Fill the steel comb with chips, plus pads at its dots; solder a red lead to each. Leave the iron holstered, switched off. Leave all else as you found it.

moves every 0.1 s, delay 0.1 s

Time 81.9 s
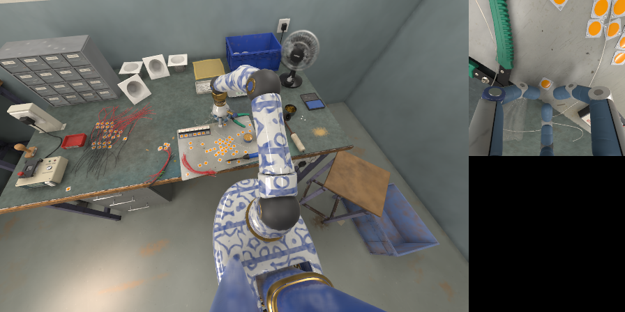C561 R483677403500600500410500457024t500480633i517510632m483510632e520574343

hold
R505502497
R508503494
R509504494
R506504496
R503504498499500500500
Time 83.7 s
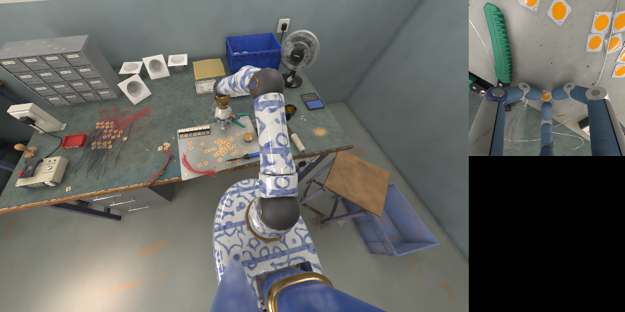C561 R486680401500600500410500457018t500483633i515508633m485508633e522573343

Rm504498497
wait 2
R500497500
R499494500500502500500
R496492497500510500500
R493492494500519500500
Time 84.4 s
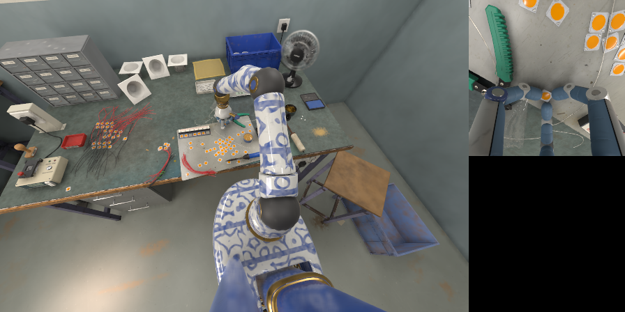C561 R486678401500600500408500460018t500483632i515508633m485508632e522572343

R488493489500529501500
R485496486500537501500
R482497484500541501500
R481498483499542501500
R481498483499542501500
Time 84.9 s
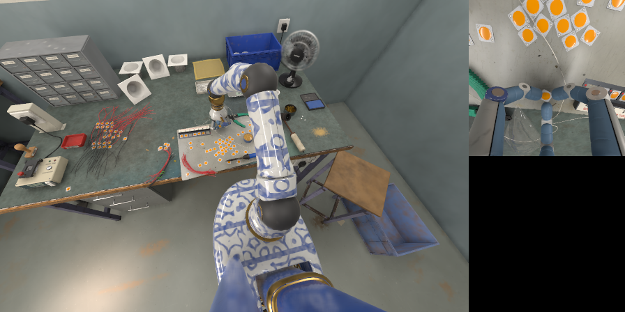C561 R478676394499600500402499518018t500483632i515508633m485508632e515567339

R481499484500541500500
R481501483500541500500
R482502483500542500500
R482503483500542501500
R483504484501540501500
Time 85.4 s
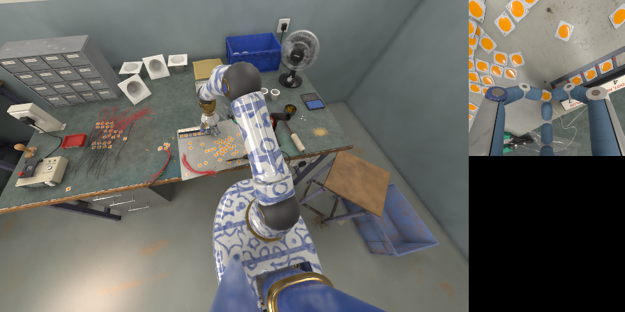C561 R468676386499600501441498580018t500483632i515508633m485508632e504562332

R486505488501534500500
R490506492500526500500
R495505496500515500500
hold
hold
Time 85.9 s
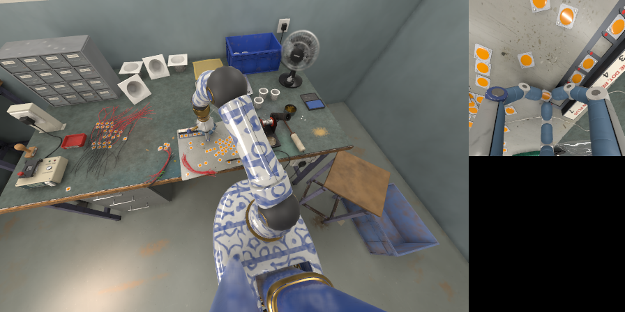C561 R463679381499600503483497599018t500483632i515508633m485508632e495562327

hold
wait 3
R500501501
R500502501
R500502501
hold
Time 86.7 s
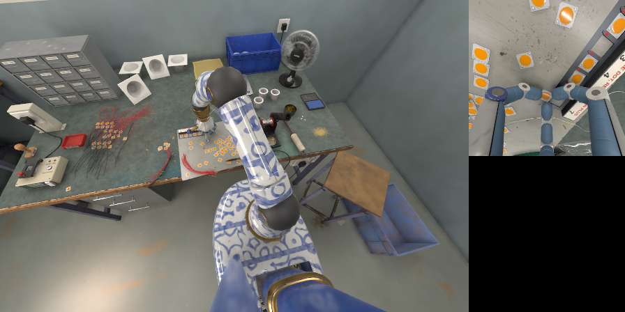C561 R463679381499600503483497598018t500483632i515508632m485508632e495562327

hold
Rt500502499i498499499m502499499
Rt500501500i500500501m500500501
Rt500499500i501501500m499501500
Rt500498500i502501500m498501500
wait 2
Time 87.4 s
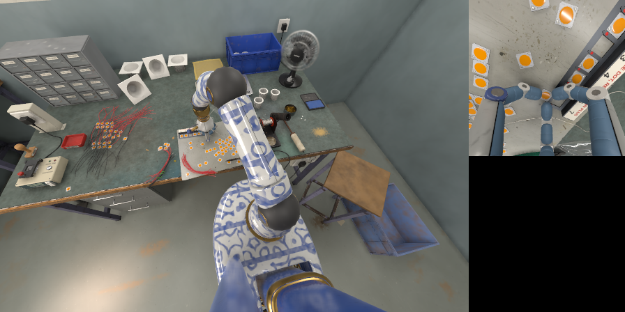C561 R463680381499600503483497598019t500482633i515509632m485508632e495562328

R500498500
R501494499m498501501
R501493499i501501500m499501500
hold
hold
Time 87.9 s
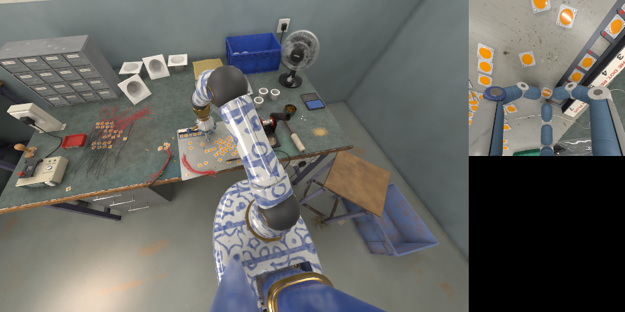C561 R463678381499600503483497598023t500481633i517510632m483510632e495561327

hold
R500497499t500494500i505503500m496503500
R500496499501500500500t500488501i510505500m491505500
R500495501503500500500t500486503i513508505m487508505
R499495504505500501500t500486508i514508511m485508511
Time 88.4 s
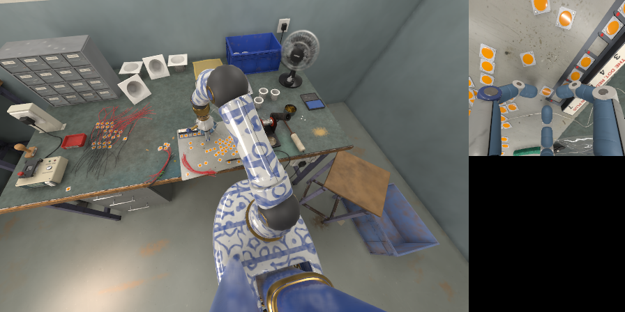C561 R463677381499600504483496598038t500473633i523513633m477513632e495561326

R499494505507500501500t500484512i515509513m485509513
R499494505508500502500t500488510m489506509
R499494505507500501500
R499495506507500501500
R499495506507500501500
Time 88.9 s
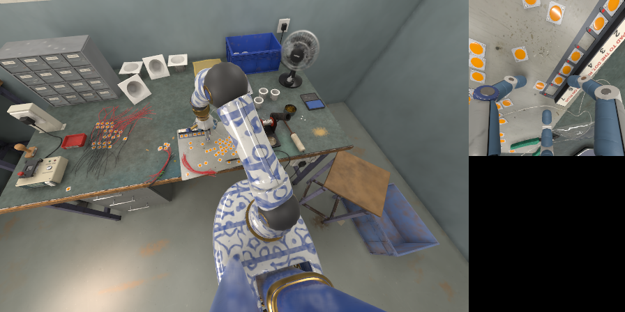C561 R463674384497599516483484597076t500454647i540522646m459523646e495557323

R499495506508500501500t500499499
R499495506507500501500t500499500
R499495506507500502500
R500500503
R500504501
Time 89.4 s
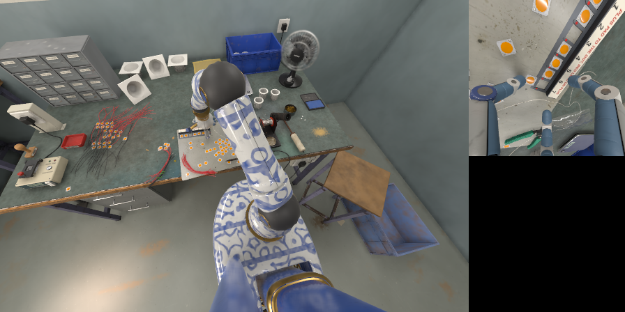C561 R462671387495596528483471594078t500453647i540523647m459523647e493555319

R500504500
hold
hold
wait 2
R500500503
R500499506
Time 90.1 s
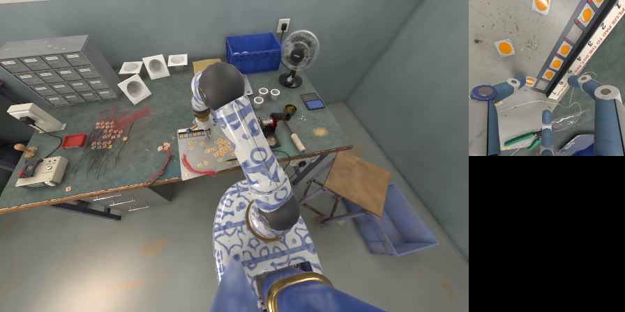C561 R462673387495596528483471594078t500453647i540523647m459523647e493555319

R499499508
R499499508
R499500508
R499500507
R499500507
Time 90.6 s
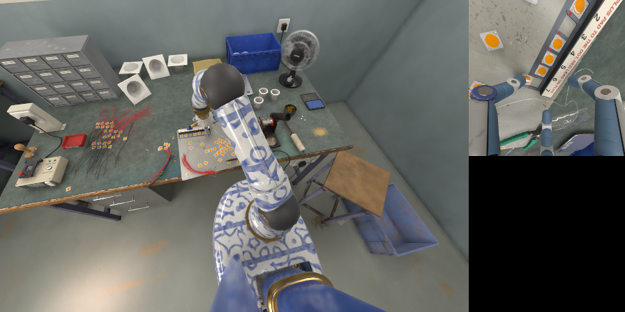C561 R462672391495596528484471594078t500453647i540523647m459523647e493557321

R498499507
R499500507
R499499506
R499499505
R499499504
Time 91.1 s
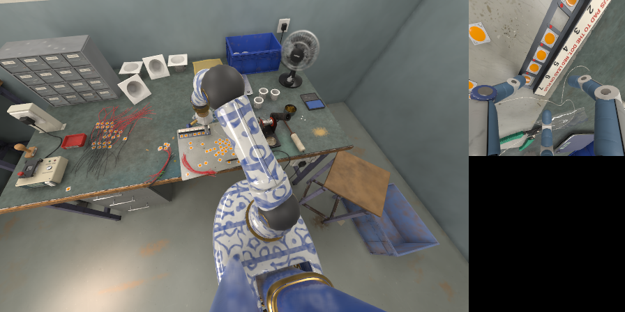C561 R461672395495596528483471594078t500453647i540523647m459523647e493558323

R500500503
R500500503
R500499502
R500498500
R501496497
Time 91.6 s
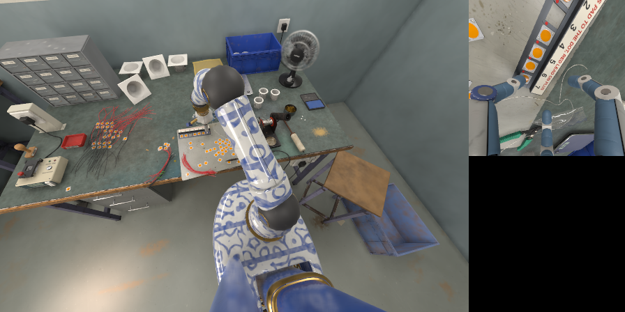C561 R461672396495596528483471594078t500453647i540523647m459523647e493559324

R501494495
R501495496
R500498498
hold
hold
R498500492t500503499i498499499m502499500
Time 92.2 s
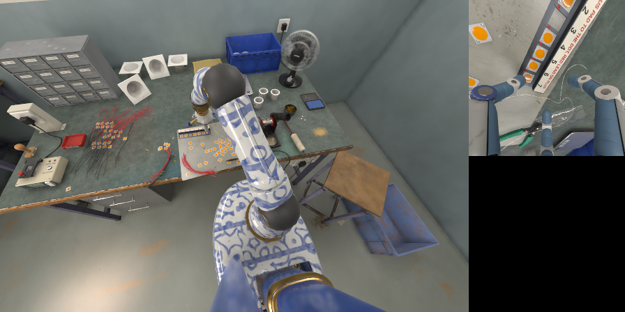C561 R461670395495596528483471594078t500453647i540523647m459523647e493558322

R495500483499500499500t500508494i493496493m507496494
R489500475498500499500t500511490i490494489m510494490
R482501472497500499500t500512488i489494488m511494487
R474504474497500500500t500511491i490494492m510494491
R469506479497500500500i491495497m509495496
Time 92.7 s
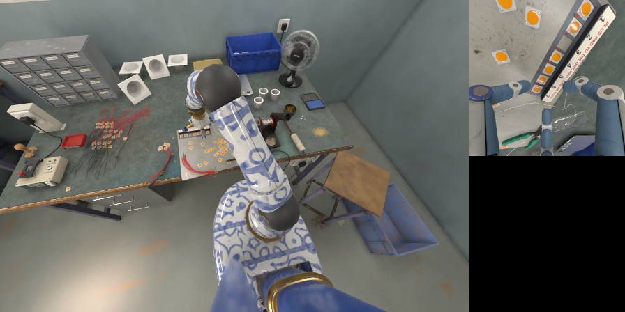C561 R457671386496596526483473595053t500465637i529517636m470517637e490555318

R467510483497500499500t500504499i494497499m509495499
R469512484497500499500t500502500i495497500m505497500
R475511485498500500500t500504500i495497500m505497500
R483509488498500500500t500506500
R491508493t500502499i499499499m501499499
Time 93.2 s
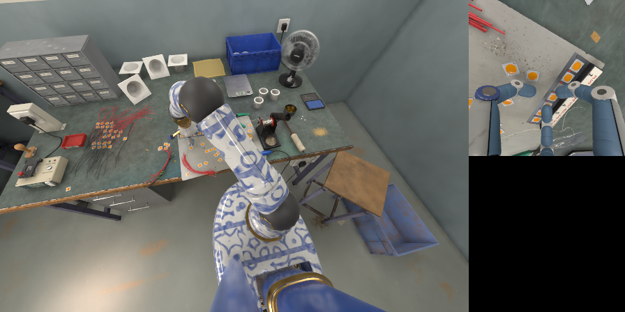C561 R442675377497598522483478596033t500473633i520512633m480511633e481560315

R497507497t500503499i497498498m503498498
Rt500501500i500499500m501500500
Rt500501500i499499500m501499500
Rt500502499i496498498m504498498
Rt500501500i499500500m501500500
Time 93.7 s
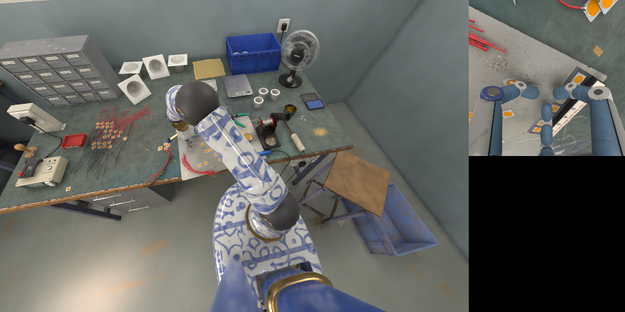C561 R439678374497598520483479596024t500478632i517509632m483510632e479562315

Rt500502501i501501501m499501501
R500501500t500501501
R500502500m498501501
R501501498
R501501496
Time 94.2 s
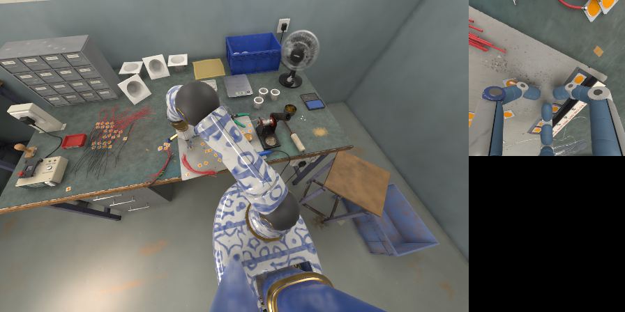C561 R439679374497598520483479596023t500481632i517510633m483510633e479562315

R501501494
R501500494
R501496496t500498501
R502492497498501500500
R508490490489501498500
